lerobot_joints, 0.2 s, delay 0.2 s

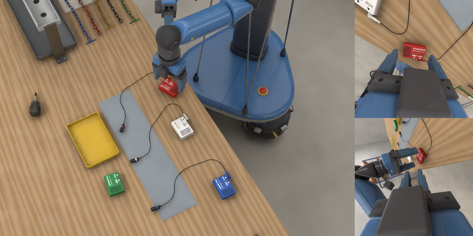R joints 1 -24 131 30 -49 56, 467 -137 111, 83 36 -43, -38 -22 -90, 21. L joints -30 42 59 0 -101 20, 590 -77 49, -1 0 -100, -16 -99 0, 82. Torso joints 683. Camera 1475 365 1498, -46 -22 -86, -41 91 -1
{"right_j1.pos": 0.5, "right_j2.pos": -23.7, "right_j3.pos": 130.8, "right_j4.pos": 29.5, "right_j5.pos": -48.9, "right_j6.pos": 55.8, "right_grip.pos": 22, "left_j1.pos": -29.7, "left_j2.pos": 41.9, "left_j3.pos": 58.6, "left_j4.pos": 0.3, "left_j5.pos": -100.7, "left_j6.pos": 20.5, "left_grip.pos": 87, "t1.pos": 682.9}

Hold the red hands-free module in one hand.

{"right_j1.pos": 0.6, "right_j2.pos": -23.7, "right_j3.pos": 130.8, "right_j4.pos": 29.5, "right_j5.pos": -48.9, "right_j6.pos": 55.8, "right_grip.pos": 22, "left_j1.pos": -29.9, "left_j2.pos": 41.4, "left_j3.pos": 54.1, "left_j4.pos": 0.0, "left_j5.pos": -95.4, "left_j6.pos": 20.1, "left_grip.pos": 87, "t1.pos": 682.9}
